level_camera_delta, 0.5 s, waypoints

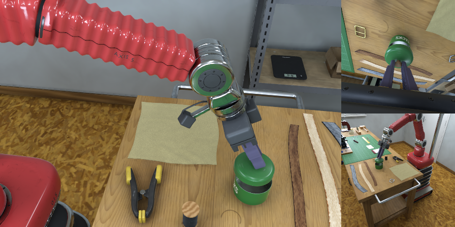R 187 557 462, 45 89 1, -3 1 100, 20. Camera 682, -1 67 74, 100 1 0

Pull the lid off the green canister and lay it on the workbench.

R415511516500492500481
